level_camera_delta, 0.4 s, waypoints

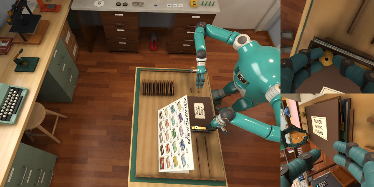R 448 1090 653, -2 51 -86, 3 86 51, 20, tips 0 -19 145, 12 18 147, -12 18 146. L 484 1128 350, -1 100 0, -95 -1 -31, 14, tips 0 17 145, 12 -14 146, -12 -14 146. Base. Camera 2002, 0 88 48, 100 0 0

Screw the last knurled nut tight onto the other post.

R500500500500500500501t500501500i500500500m500500500 L501500500499605500486t500490496i500508497m500506498 B500500500
